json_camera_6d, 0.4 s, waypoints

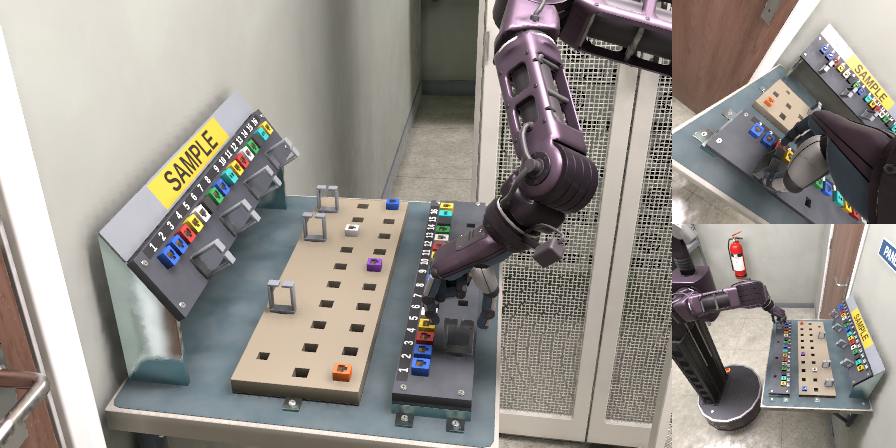R 141 108 889, 5 88 47, -98 -5 20, 27, tips 14 12 105, 13 66 106, 6 37 54, -8 35 47, -18 35 44. Base. Camera 597, -5 -88 -47
{"arm": {"position": [0.141, 0.108, 0.889], "rotation": [-0.204, 0.472, -0.857, -0.978, -0.052, 0.204], "gripper": 0.027, "thumb": [0.014, 0.012, 0.105], "index": [0.013, 0.066, 0.106], "middle": [0.006, 0.037, 0.054], "ring": [-0.008, 0.035, 0.047], "little": [-0.018, 0.035, 0.044]}, "base": [0.000, 0.000, 0.000]}

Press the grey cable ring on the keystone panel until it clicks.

{"arm": {"position": [0.118, 0.099, 0.891], "rotation": [-0.200, 0.470, -0.860, -0.978, -0.052, 0.200], "gripper": 0.028, "thumb": [0.013, 0.011, 0.105], "index": [0.013, 0.068, 0.106], "middle": [0.006, 0.036, 0.062], "ring": [-0.008, 0.033, 0.055], "little": [-0.018, 0.033, 0.048]}, "base": [0.000, 0.000, 0.000]}
